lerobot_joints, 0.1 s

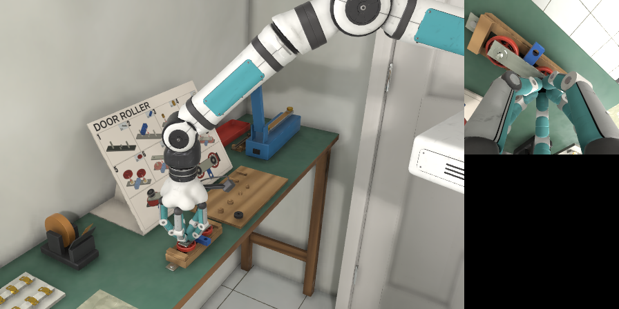R joints -45 66 68 0 46 -46, 527 466 53, 1 0 -100, -2 100 0, 10, tips 0 -12 144, 13 -4 145, 9 11 144, -7 12 145, -13 -4 145. Torso joints 770. Camera -153 959 665, 65 -61 -44, -68 -73 1
{"j1.pos": -45.0, "j2.pos": 65.8, "j3.pos": 68.1, "j4.pos": -0.4, "j5.pos": 45.8, "j6.pos": -45.9, "grip.pos": 7, "thumb_x.pos": 0.0, "thumb_y.pos": -11.8, "thumb_z.pos": 144.2, "index_x.pos": 13.4, "index_y.pos": -4.3, "index_z.pos": 145.4, "middle_x.pos": 8.6, "middle_y.pos": 11.1, "middle_z.pos": 144.3, "ring_x.pos": -7.1, "ring_y.pos": 11.6, "ring_z.pos": 144.9, "little_x.pos": -12.7, "little_y.pos": -4.2, "little_z.pos": 145.1, "t1.pos": 769.6}

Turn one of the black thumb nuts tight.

{"j1.pos": -44.8, "j2.pos": 66.1, "j3.pos": 68.1, "j4.pos": 0.1, "j5.pos": 45.4, "j6.pos": -21.0, "grip.pos": 0, "thumb_x.pos": 0.0, "thumb_y.pos": -5.8, "thumb_z.pos": 140.2, "index_x.pos": 0.4, "index_y.pos": -0.3, "index_z.pos": 137.4, "middle_x.pos": 1.6, "middle_y.pos": 2.1, "middle_z.pos": 137.3, "ring_x.pos": -0.1, "ring_y.pos": 0.7, "ring_z.pos": 136.9, "little_x.pos": -0.7, "little_y.pos": -0.2, "little_z.pos": 137.1, "t1.pos": 769.3}
